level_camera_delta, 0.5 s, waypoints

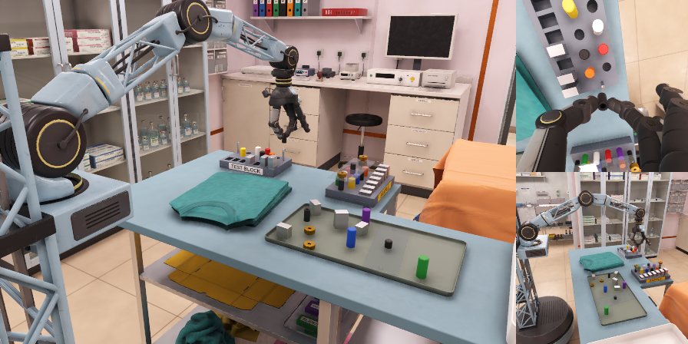R 99 388 1517, 3 100 3, 73 -5 69, 11, tips 0 -17 176, 30 95 176, 0 18 178, -30 102 174. Base. Camera 537, 0 34 94, 100 0 0

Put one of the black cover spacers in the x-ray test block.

R498512507501499500489t500514495i500500500m500478491r500506496 B500500500
